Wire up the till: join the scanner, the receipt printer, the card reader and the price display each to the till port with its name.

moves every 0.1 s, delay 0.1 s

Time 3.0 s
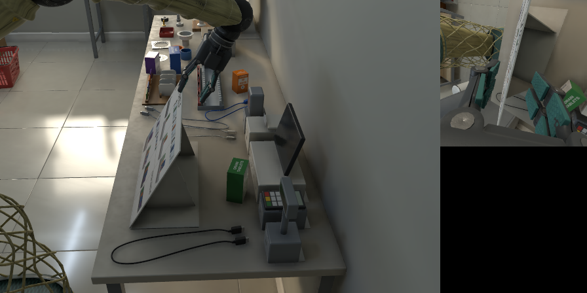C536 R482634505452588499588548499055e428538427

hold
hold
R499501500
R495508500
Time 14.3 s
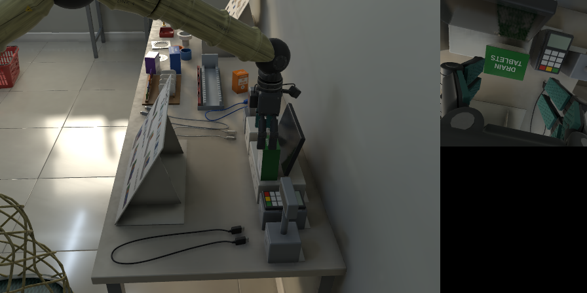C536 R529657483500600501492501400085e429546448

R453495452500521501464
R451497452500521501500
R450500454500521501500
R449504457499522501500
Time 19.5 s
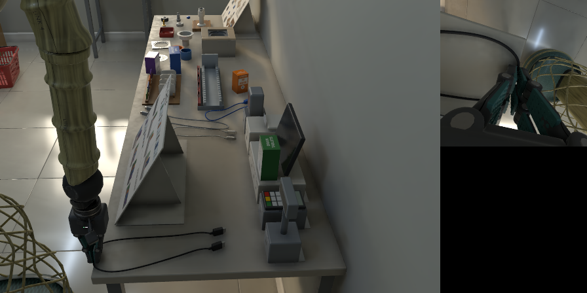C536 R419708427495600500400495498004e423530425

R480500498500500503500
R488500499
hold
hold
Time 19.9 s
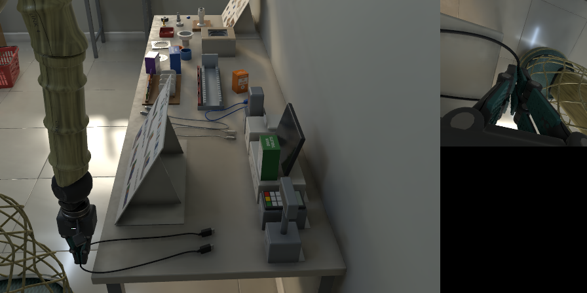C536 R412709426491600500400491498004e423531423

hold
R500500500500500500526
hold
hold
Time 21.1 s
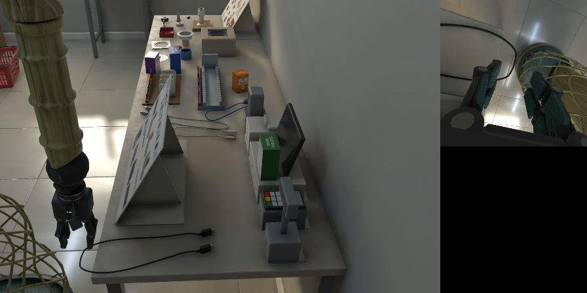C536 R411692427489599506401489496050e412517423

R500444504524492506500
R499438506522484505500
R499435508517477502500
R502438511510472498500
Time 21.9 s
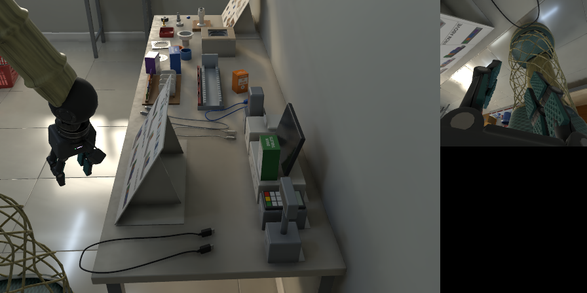C536 R416646436472592526425496434050e373491398

R534483538493471488500
R537482541492474484500
R539480543492478481500
R539481543493484479500
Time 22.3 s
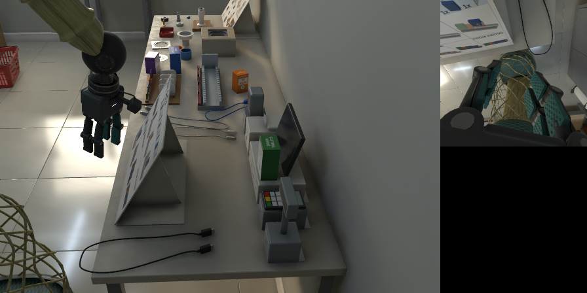C536 R432638453485599505458498409050e371488420

R535484538495490480500
R526487528497494484500
R517491517498497489500
R508496507500499494500
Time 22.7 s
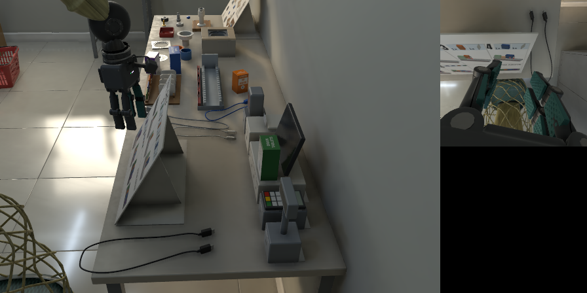C536 R446632467510599496472499404050e362486442

R502499502
hold
hold
hold
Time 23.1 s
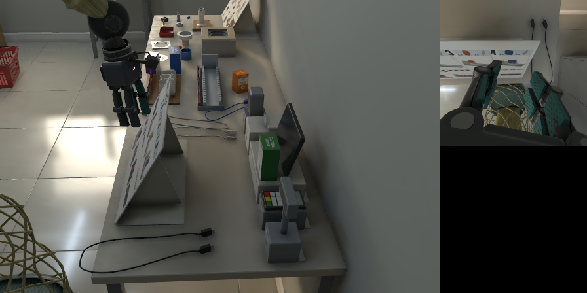C536 R447631468514599496472500404050e361486445

hold
hold
hold
R499500500 B500500501
B500500508
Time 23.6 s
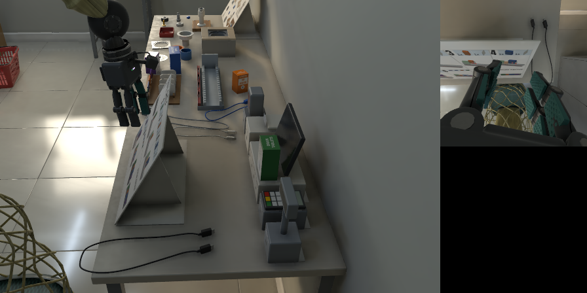C536 R447631468514599496472500404050e361486445

B500500518
B500500528
B500500538
R500500502 B500500547
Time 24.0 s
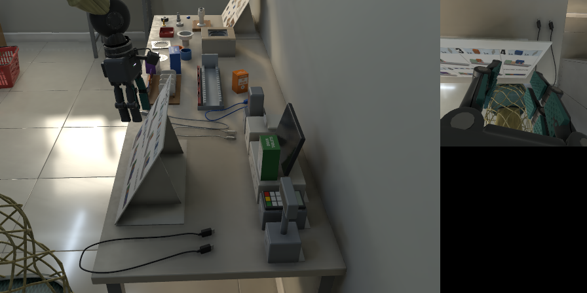C536 R447631476514599497477500403050e362486448

B500500555
B500500562
B500500568
B500500573
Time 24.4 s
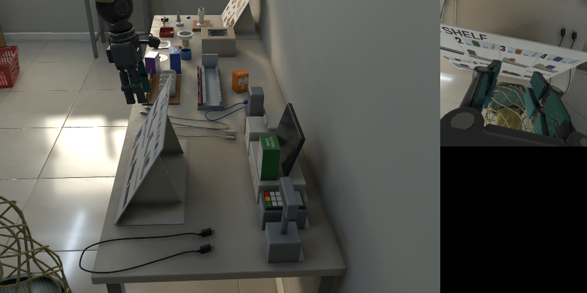C536 R445631497514599499490500400050e366486460

R499500501 B500500577
B500500579
B500500579
B500500578
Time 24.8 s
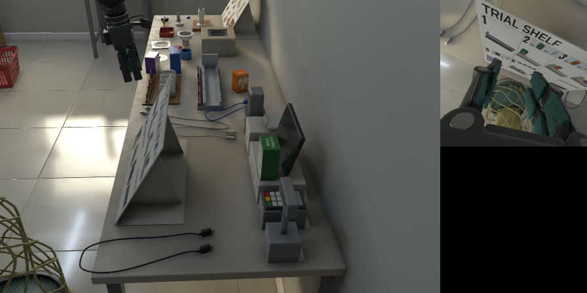C536 R437631530514599502513500401050e367486476

R500499500 B500500576
B500500573
B500500567
B500500561
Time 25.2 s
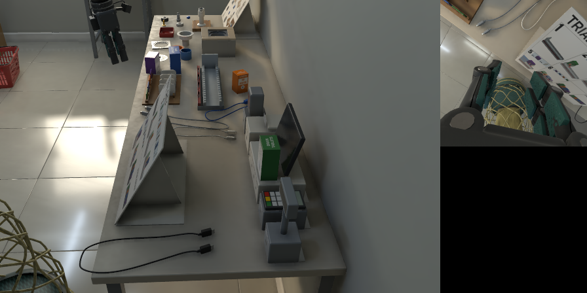C536 R420631562513599505536500407050e365486492

R500500499 B500500554
B500500545
B500500536
R501500499 B500500526
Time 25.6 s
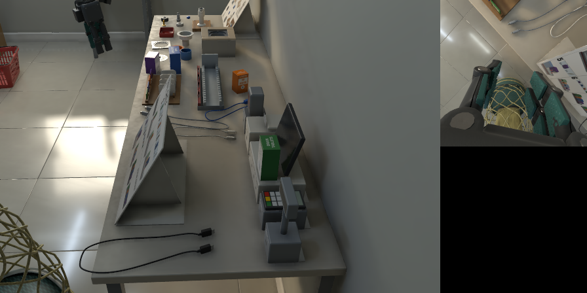C536 R402631582512599507552500415050e361486504

B500500516
R501500498 B501500506
B508500501
B519500499
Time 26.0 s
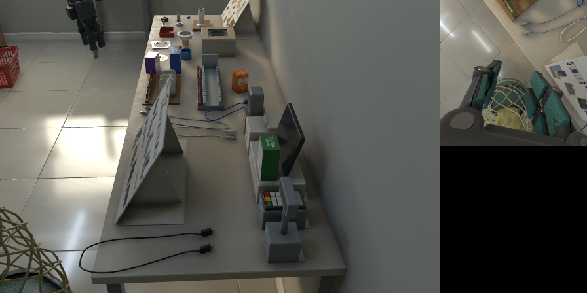C536 R395631589512599508558500419050e360486507

B532500499
R502502504 B543500499
B551500500
B557500500
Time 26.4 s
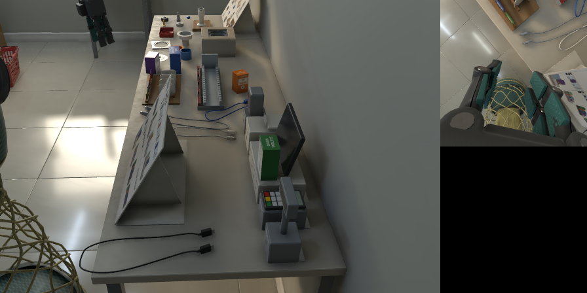C536 R403631599512599508558500419050e368486517

B561500500
B561500500
B558500500
B552500500
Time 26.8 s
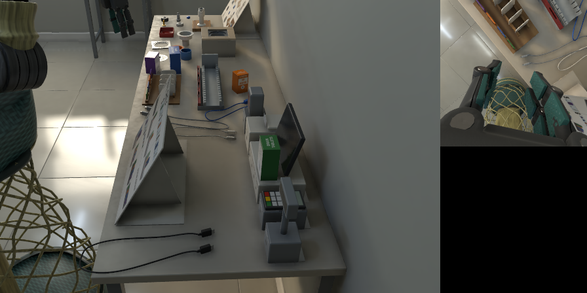C536 R418631621511599508558500419050e382486539

B543500500
B532500500
B520500500
B508500499
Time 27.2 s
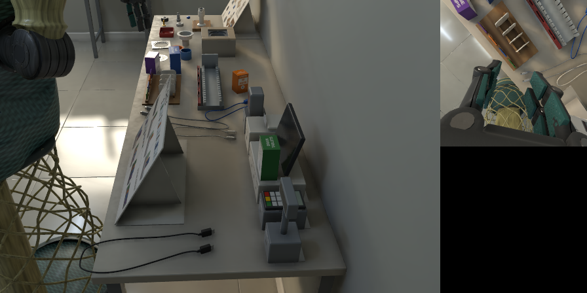C536 R429632637511599508558500418050e394486554

B501500492
B499500481
B499500469
R502501500 B500500458
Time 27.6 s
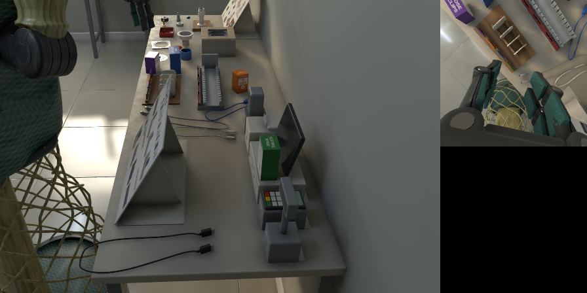C536 R432631635512599508556500417050e395486554

B500500449
B499500440
B499500433
R500499499 B500500428
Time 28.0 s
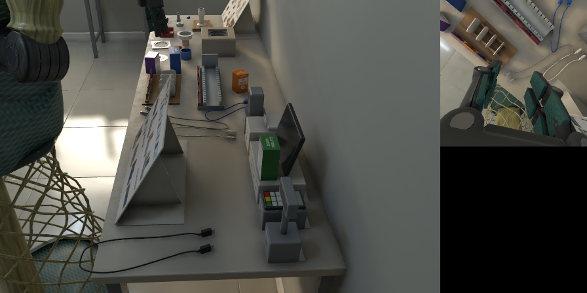C536 R449631619513599506542500409050e399486544

B500500425
B500500423
B500500424
R499499499 B500500426
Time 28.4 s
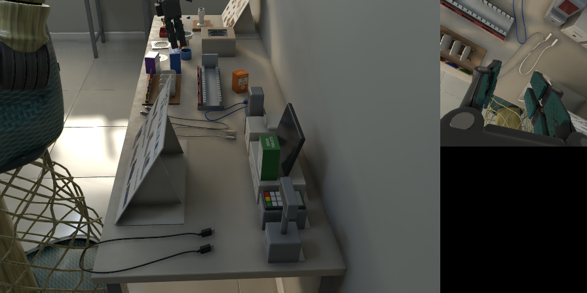C536 R467631589514599503521500402050e402486528

B500500431
B500500437
B500500445
R499500501 B500500454
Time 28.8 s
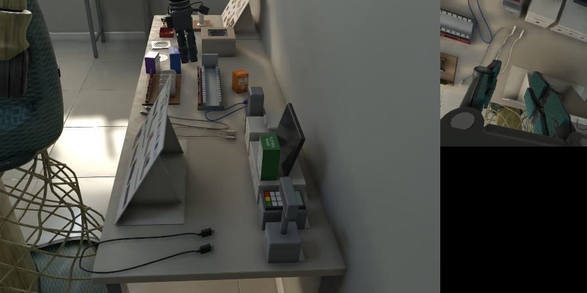C536 R478631559514599500500500400050e401486513

B500500464
R500500502 B500500476
B500500488
R500500502
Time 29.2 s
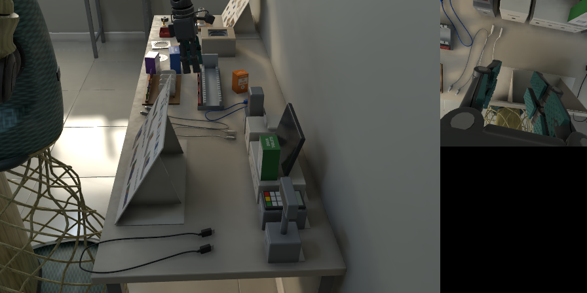C536 R480631542514599499489500401050e399486505

hold
hold
hold
R501501501
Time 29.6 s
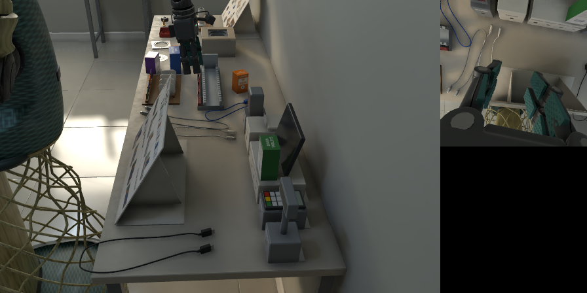C536 R481631542514599498488500401050e399486505

R506509505499499500500
R513518510498499501500
R522529517498499502500
R529538522498498501500
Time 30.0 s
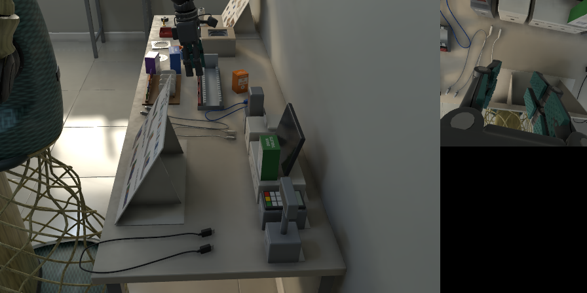C536 R483635544513599497489499401050e404489509

R534544524
R534547525499499498500e546536528
R529552521e549538519
R522558516e547540515
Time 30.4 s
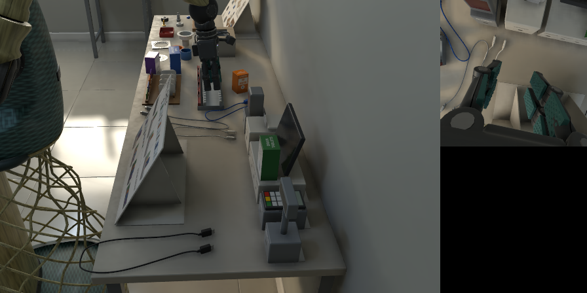C536 R497654554512599495491496401050e423502521

R514562510501501499500e539542519
R507563506502501499500
R503560504502502499500
R503554502503503498500
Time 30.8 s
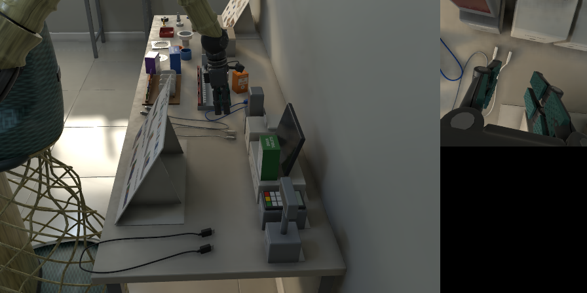C536 R504681559513599495490496401050e442521529

R502542501
R501528500502502499500
R501514500
hold
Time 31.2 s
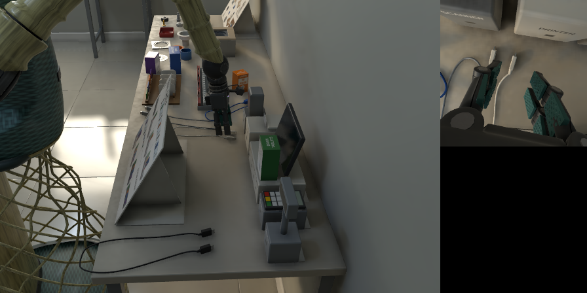C536 R505698560514599497487499401050e450534535

hold
hold
R498506502500499499488
R496512504
